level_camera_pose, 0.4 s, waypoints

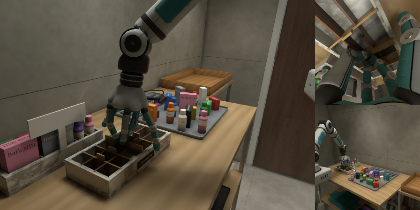R -80 284 539, -12 99 -9, -50 -14 -85, 0, tips 0 -7 145, 89 -29 145, 5 7 147, -6 7 147, -100 -33 140. Base. Camera 354, 1 32 95, 100 -5 0
R480571385488599491450486415000t500500500i500500500m500500500r500500500l500500500 B500500500

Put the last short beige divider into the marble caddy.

R480572384487599491450485415012t501519487i500500501m485481482r511481485
